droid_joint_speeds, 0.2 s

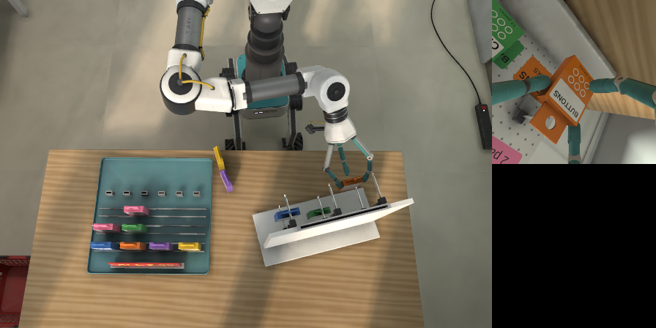R joints 91 16 -96 114 40 -77 -18, 643 160 116, 62 26 -74, -50 86 -12, 55, tips 0 -37 199, 23 13 198, -33 19 200. Torso joints 270. Base. Camera 890 -165 1139, -30 3 -95, 10 100 0

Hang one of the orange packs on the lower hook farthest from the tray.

[0.00, 0.00, 0.00, 0.00, 0.00, 0.00, 0.00, 0.77, 0.000, 0.000, 0.000, 0.000, 0.000, 0.000, 0.000, 0.000, 0.000, 0.000, 0.000, 0.000, 0.00]
